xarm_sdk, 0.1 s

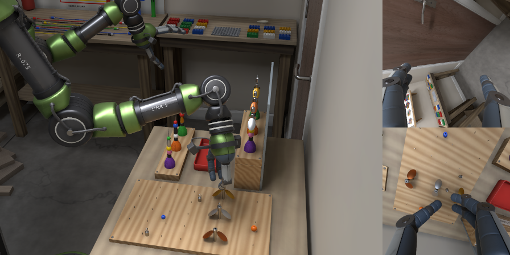R 534 -397 113, 0 8 -100, 13 99 8, 18, tips 0 -18 145, 12 17 146, -12 17 146. L 642 221 226, 83 0 -56, -56 0 -83, 126, tips 0 75 145, 12 -74 147, -12 -74 147. Base. Camera 126 -1176 826, 33 78 -53, 92 -40 -1
right.set_servo_cartesian([533.7, -396.7, 112.8, 175.5, -0.4, 172.7])
right.set_gripper_position(119)
right.move_thumb(0.0, -17.6, 145.0)
right.move_index(11.5, 16.9, 146.1)
right.move_middle(-11.5, 17.4, 146.4)
left.set_servo_cartesian([641.6, 220.6, 226.4, -124.3, 0.0, -90.1])
left.set_gripper_position(850)
left.move_thumb(0.0, 75.2, 145.4)
left.move_index(11.5, -74.1, 146.5)
left.move_middle(-11.5, -74.1, 146.5)
base.move(0.0, 0.0, 0.0)

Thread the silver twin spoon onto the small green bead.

right.set_servo_cartesian([530.4, -420.2, 83.4, 176.2, 0.0, 171.6])
right.set_gripper_position(127)
right.move_thumb(0.0, -18.0, 144.7)
right.move_index(11.5, 17.1, 146.1)
right.move_middle(-11.5, 17.0, 146.5)
left.set_servo_cartesian([641.7, 220.5, 226.3, -124.3, 0.0, -90.1])
base.move(0.0, 0.1, 0.0)
